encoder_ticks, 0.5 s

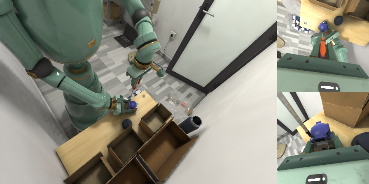R joints 0 -3 -12 64 97 -23 82, 441 -53 769, 75 52 -41, 57 -82 -1, 51. L joints 55 -2 -63 82 97 -135 100, 418 -48 999, 0 0 -100, -30 -95 0, 23. Torso joints 446. Base. Camera 504 -407 1461, -9 57 -82, 88 43 20
2050,2015,1914,2779,3151,1789,2978,51,2674,2027,1327,2978,3151,516,3189,23,446,0,0,2048

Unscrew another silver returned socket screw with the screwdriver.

2050,2013,1916,2775,3155,1788,2972,41,2648,2007,1359,2974,3137,474,2424,0,446,0,0,2048
